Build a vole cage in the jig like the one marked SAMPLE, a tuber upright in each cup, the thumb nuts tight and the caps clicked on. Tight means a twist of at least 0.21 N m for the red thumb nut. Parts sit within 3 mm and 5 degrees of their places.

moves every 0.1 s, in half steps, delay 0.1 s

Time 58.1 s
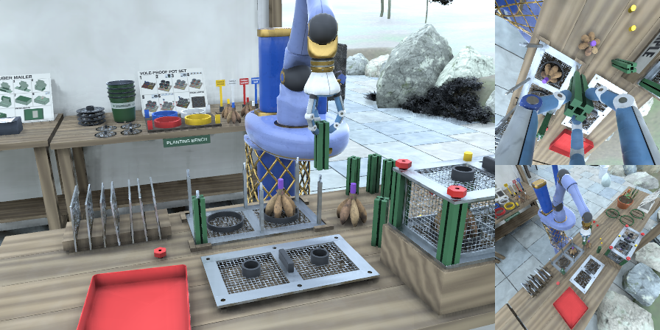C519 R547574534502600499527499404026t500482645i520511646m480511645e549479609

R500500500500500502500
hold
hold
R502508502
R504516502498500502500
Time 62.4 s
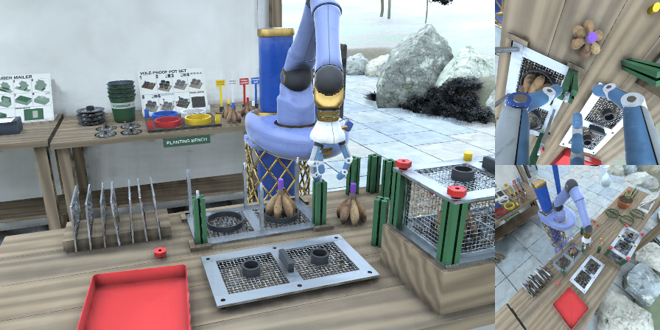C519 R553603529500600499516499401054t500464647i531518647m469517647e555490594

R580492434502544500500
R582494434500542500500
R582498434500538500500
R578502436498532500500
R563510448498520500500
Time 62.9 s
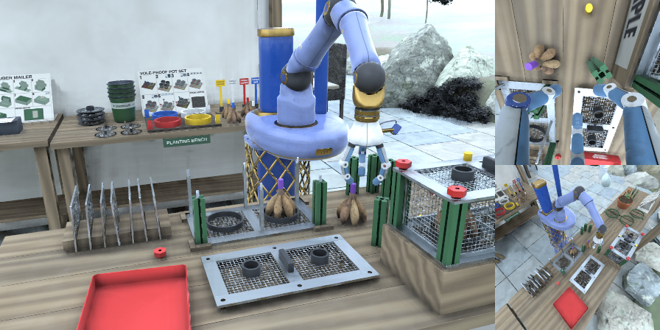C519 R574601512500600501479501402055t500464647i531518647m469518647e567501586

R547514461
R524510480
hold
hold
hold
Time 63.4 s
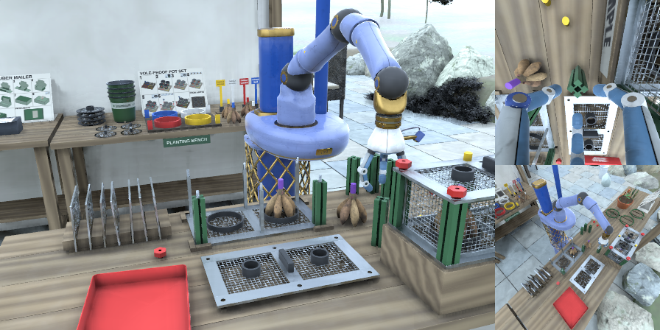C519 R582603505500600500473500404055t500464647i531518647m469518647e572511580

hold
R500516500500520500500
R502530500500538500500
R504542498500540500500
R504542498500530500500
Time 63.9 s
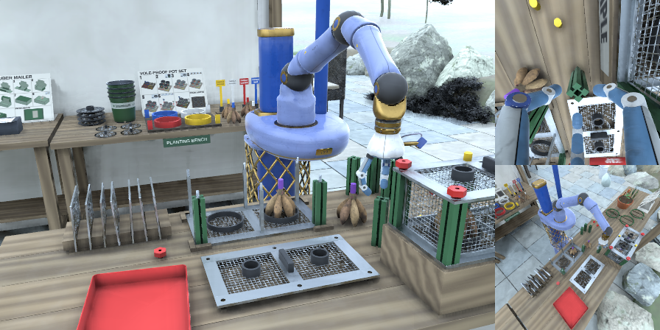C519 R582607505500600500457500410055t500464647i531518647m469518647e573512580

R502546500500518500500
R500542500t500503500i497498500m503498500
R500528500t500508500i492496500m508496500
Rt500512500i489494500m511494500
Rt500512500i490494500m510494500
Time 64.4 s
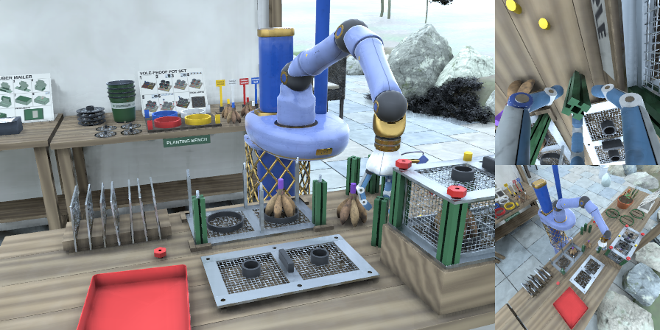C519 R582617505500600501447501415046t500469647i527516647m473516647e574518577

Rt500507497i490494496m510494496
Rt500515493i479488489m521488489
Rt500517492i476487486m524487486
hold
Rt500521489i470485480m530484480
